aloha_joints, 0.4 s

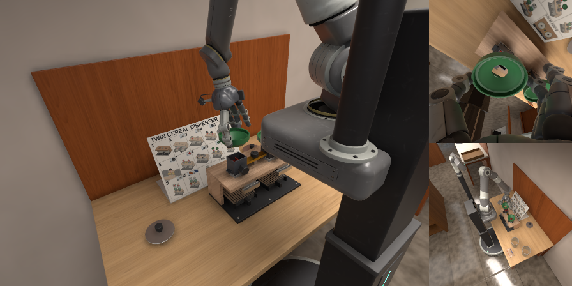R joints -57 23 -41 136 8 45 41, 358 95 315, -17 -9 -98, 60 -80 -3, 104, tips 0 -66 176, 30 95 176, 0 61 178, -30 99 175. Torso joints 920. Base. Camera -226 524 678, 76 -44 -48, -54 -84 -8
[-0.993, 0.400, -0.713, 2.373, 0.148, 0.794, 0.715, 0.68, 0.000, -0.066, 0.176, 0.030, 0.095, 0.176, 0.000, 0.061, 0.178, -0.030, 0.099, 0.175, 0.920, 0.000, 0.000, 0.000]

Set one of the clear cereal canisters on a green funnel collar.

[-0.910, 0.554, -0.626, 2.367, 0.333, 0.680, 0.740, 0.59, 0.000, -0.041, 0.176, 0.030, 0.095, 0.176, 0.000, 0.024, 0.174, -0.030, 0.099, 0.175, 0.921, 0.000, 0.000, 0.000]
